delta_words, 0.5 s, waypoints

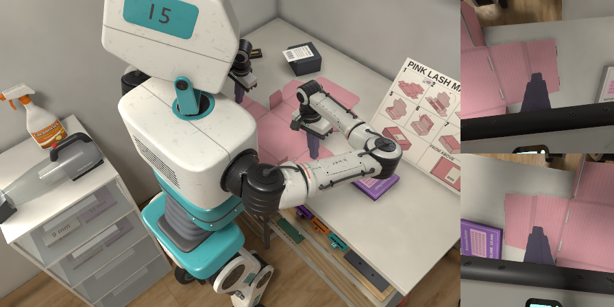R 195 1024 782, 12 98 -14, -65 18 74, 0. L -59 1023 1072, -11 99 13, -65 -17 74, 0. Base. Camera 1081, -7 78 62, 100 9 0

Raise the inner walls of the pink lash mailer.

R right 20 down 6 near 19 tipaway 4 tipleft 4 open 40 L left 8 down 6 away 7 tipnear 4 ccw 1 tipright 3 open 40 B500500500
